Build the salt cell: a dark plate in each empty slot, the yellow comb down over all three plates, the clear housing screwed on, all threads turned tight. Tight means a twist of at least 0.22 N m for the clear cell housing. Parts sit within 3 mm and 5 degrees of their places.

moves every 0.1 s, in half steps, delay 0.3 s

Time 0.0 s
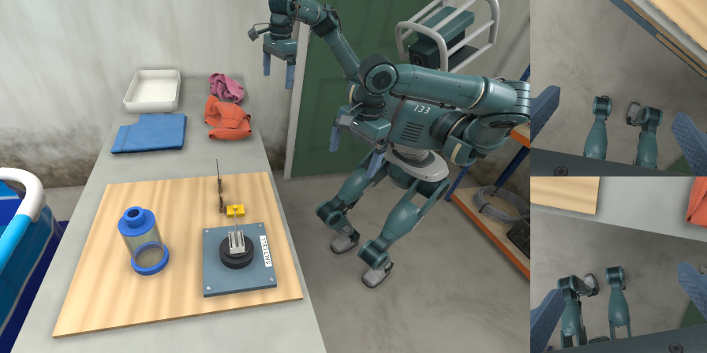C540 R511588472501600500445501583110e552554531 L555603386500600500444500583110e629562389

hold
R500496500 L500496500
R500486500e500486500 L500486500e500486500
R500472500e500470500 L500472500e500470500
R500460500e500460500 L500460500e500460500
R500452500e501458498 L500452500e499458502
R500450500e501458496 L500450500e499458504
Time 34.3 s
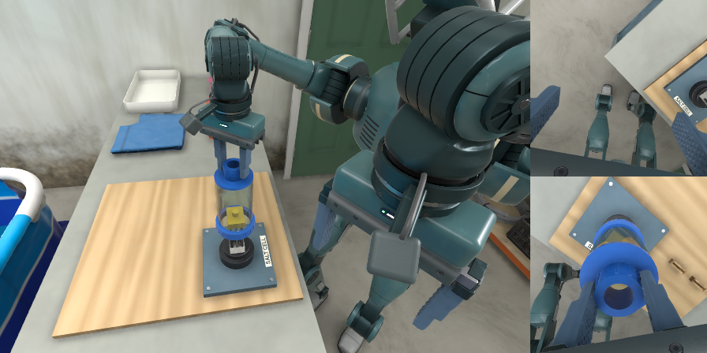C540 R486594360500600500408500540041e477551433 L529568289500600500429500570110e601527306

R503544499500484500500
R500532500
R500526500
R500524500
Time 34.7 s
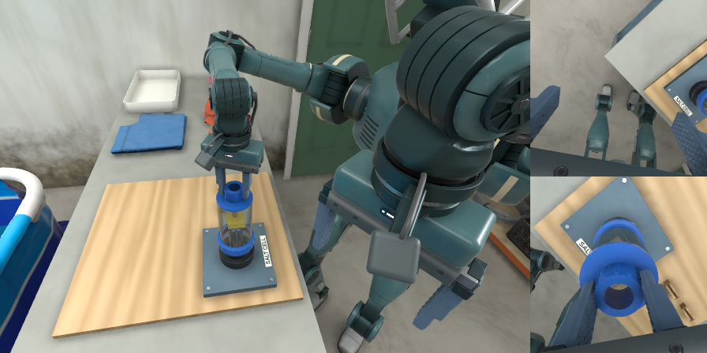C540 R486608360500600499402500521041e475557434 L529568289500600500429500570110e601527306

R500514500
hold
R500506500
hold
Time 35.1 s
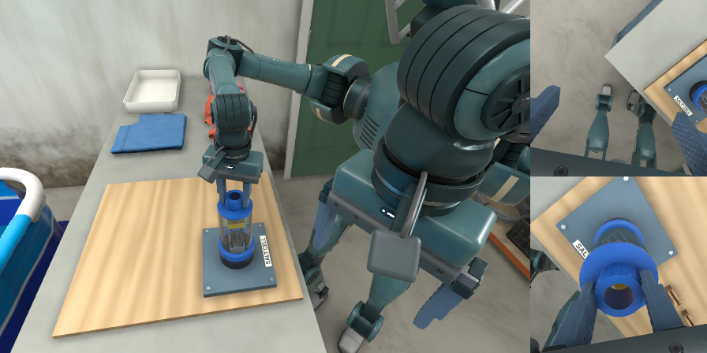C540 R486612360500600500402500521041e474559434 L529568290500600500429500570110e601527307

R500506500500508500500
R500504500500548500500
R501502498498590499500
R501502498498610499500e503486502
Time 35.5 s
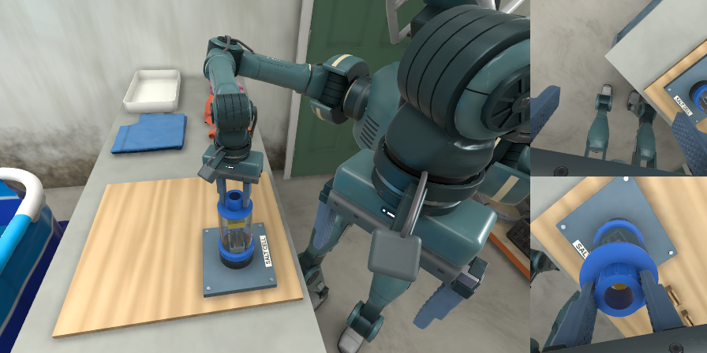C540 R486612360500600500403500523041e474559434 L529568289500600500429500570110e601527306

R501502498498612499500
R501502498498612499500
R501502498498612499500e503488502
R501502498498612499500
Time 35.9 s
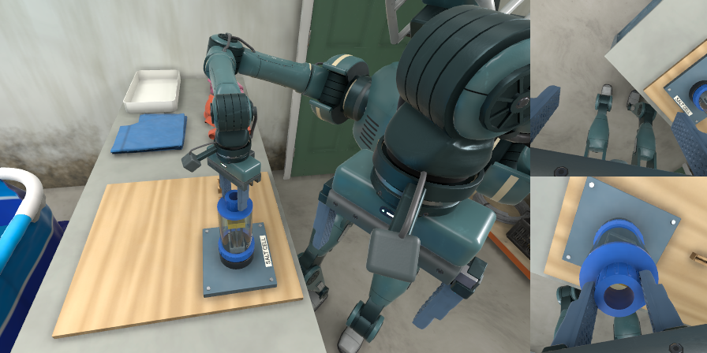C540 R486612360500600500445500583041e475556434 L529568289500600500429500570110e601527306

R502502497498612499500
R502502497498614499500e504486500
R502502497498614499500
R502502497498612499500
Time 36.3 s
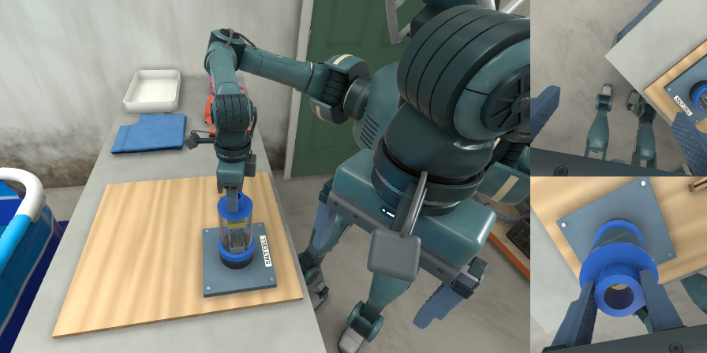C540 R486612360500600500525500597041e476554434 L529568290500600500429500570110e601527306

R500502496498612499500e504486500
R500502496498612499500
R500502496497612501500
R499502494497614501500e507482500
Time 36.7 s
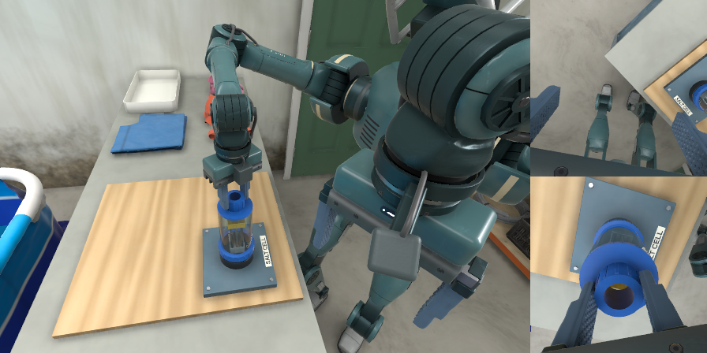C540 R486613360500600500590499544041e477551434 L529568290500600500429500570110e601527306

R499502494497612501500
R499502494497612501500
R499502494497612501500e508482498
R498502496497612501500
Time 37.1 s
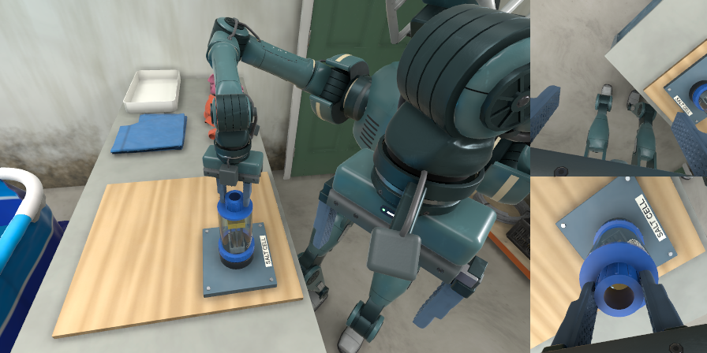C540 R486613360501600500592499461041e478547434 L529568290500600500429500570110e601527306

R496502495499612502500
R496502495499612502500e512478496
R496502495499612502500
R497502498499614502500
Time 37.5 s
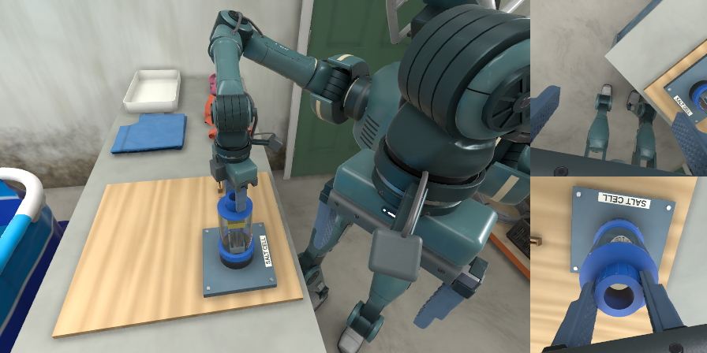C540 R487613360501600500532500405041e480544433 L529568289500600500429500570110e601527306

R497502498500612500500e503494499
R497502498500612500500
R497502498500608500500
R497502498500576500500
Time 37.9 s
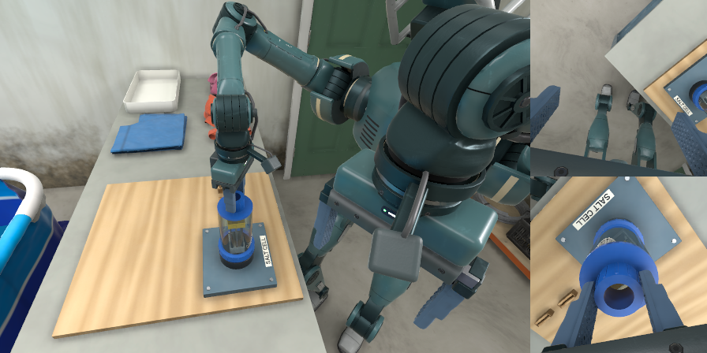C540 R487613360501600500450500413041e482540433 L529568289500600500429500570110e601527307

R497502501500542500500
R497502501500518500500
hold
hold
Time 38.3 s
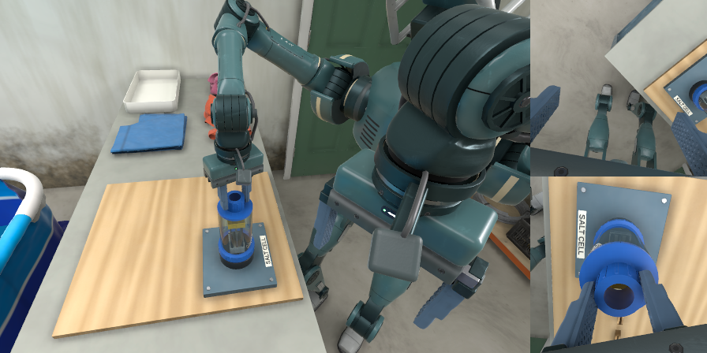C540 R487613360501600500411500455041e483538432 L529568289500600500429500570110e601527307

R497502501500500500515
hold
hold
hold
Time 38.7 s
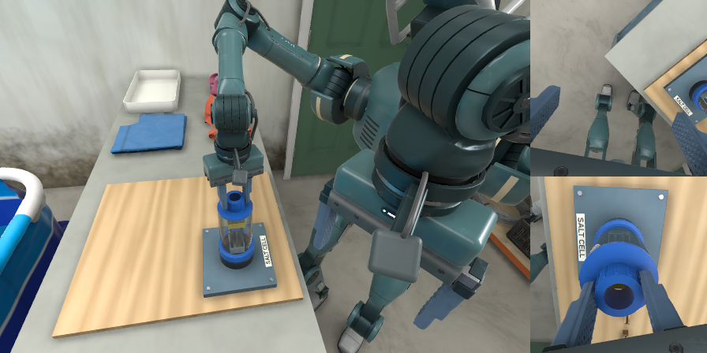C540 R486613360501600500410500457042e483538432 L529568289500600500429500570110e601527307

R501500498500492500500
R501498498500452500500
R501496498499410502500
R500498500499390502500
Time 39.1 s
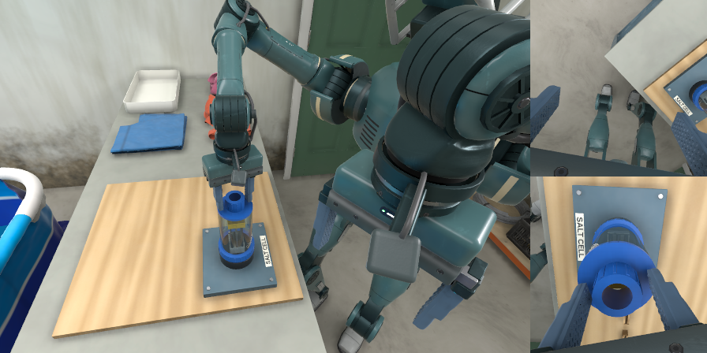C540 R486613360501600500413500451056e483538432 L529568289500600500429500570110e601527307

R502500501500386500500
R500500500502386501500e492516502
R500500500500384500500
R500500500500384500500
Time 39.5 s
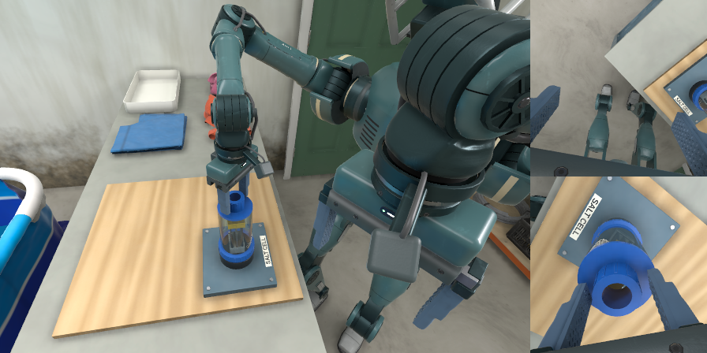C540 R486613360501600499467499406056e480543433 L529568289500600500429500570110e601527307

R500500500499386502500
R500500500499386502500e493514503
R500500500500386500500
R500500500502388501500
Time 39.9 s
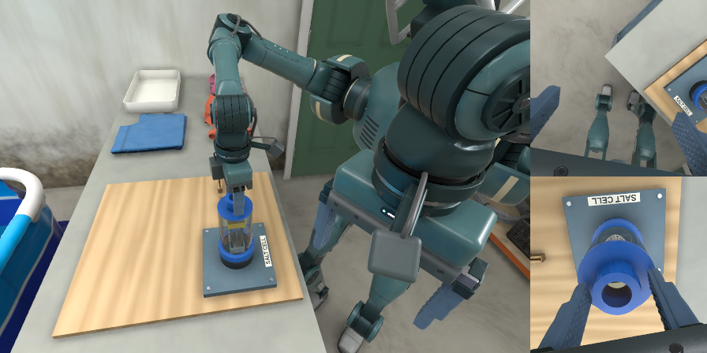C540 R486613360501600499552499414056e478547434 L529568289500600500429500570110e601527307

R500500500500386500500
R500500500500384500500e496512500
R500500500499384502500
R501500498499386502500
